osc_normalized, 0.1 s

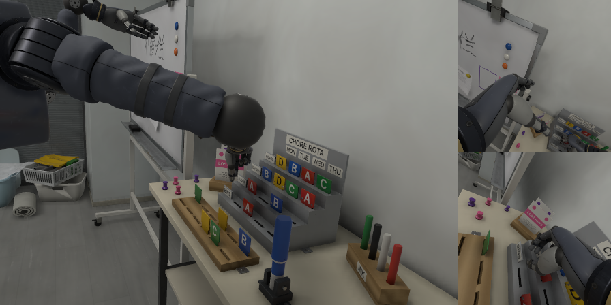R 601 -261 122, 16 8 -98, 85 49 18, 18, tips 15 31 124, 24 64 126, 6 63 125, -10 41 65, -22 39 59. L 580 111 539, 25 -83 -49, -97 -20 -15, 96, tips 15 12 123, 21 -106 124, 4 -106 125, -13 -107 122, -28 -104 102. Base. Camera -267 -816 468, 81 53 -26, 56 -82 7

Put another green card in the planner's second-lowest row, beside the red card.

[-0.012, 0.030, -0.001, -0.018, 0.027, 0.178, 0.63, 0.000, 0.000, 0.000, 0.000, 0.000, 0.000, 0.000, 0.000, 0.000, 0.000, 0.000, 0.000, 0.000, 0.000, 0.000, 0.000, 0.000, 0.000, 0.000, 0.000, 0.000, -1.00, 0.000, 0.000, 0.000, 0.000, 0.000, 0.000, 0.000, 0.000, 0.000, 0.000, 0.000, 0.000, 0.000, 0.000, 0.000, 0.000, 0.000, 0.000]
